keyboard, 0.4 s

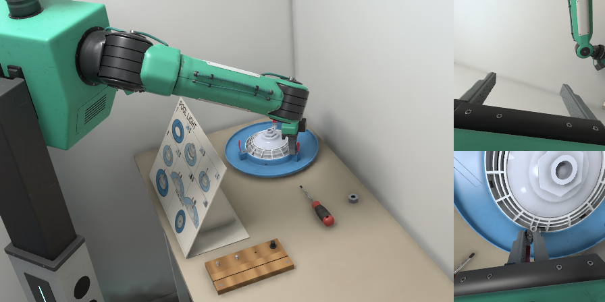R 96 1155 1610, 0 100 -1, 25 1 97, 13. L -298 796 1609, 95 -27 14, 27 96 2, 110. Base. Camera 1202, -6 58 81, 99 10 0

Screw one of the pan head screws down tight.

R> d1 w1 e18 x5
